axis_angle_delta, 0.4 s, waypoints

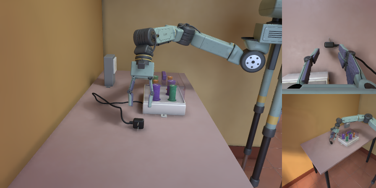R 644 494 90, -9 41 -91, 97 22 0, 58. Base. Camera 419 1182 395, 29 -89 -35, -95 -32 3

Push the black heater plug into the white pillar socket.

position: -0.2 1.3 -4.8; rotation: -0.02 0.15 0.99 0.5
base: 0.0 0.0 0.0
